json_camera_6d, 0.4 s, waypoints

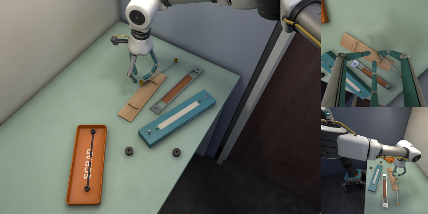R -79 -111 1054, -9 56 83, 47 -70 53, 30, tips 0 -21 199, 19 11 199, -19 11 199. Base. Camera 881, 5 -57 -82
{"arm": {"position": [-0.079, -0.111, 1.054], "rotation": [-0.875, -0.441, 0.199, 0.474, -0.704, 0.529], "gripper": 0.030, "thumb": [0.000, -0.021, 0.199], "index": [0.019, 0.011, 0.199], "middle": [-0.019, 0.011, 0.199]}, "base": [0.000, 0.000, 0.000]}

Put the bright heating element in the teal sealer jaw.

{"arm": {"position": [-0.070, -0.126, 1.072], "rotation": [-0.913, -0.359, 0.193, 0.404, -0.737, 0.542], "gripper": 0.031, "thumb": [0.000, -0.021, 0.199], "index": [0.019, 0.011, 0.199], "middle": [-0.020, 0.011, 0.199]}, "base": [0.000, 0.000, 0.000]}
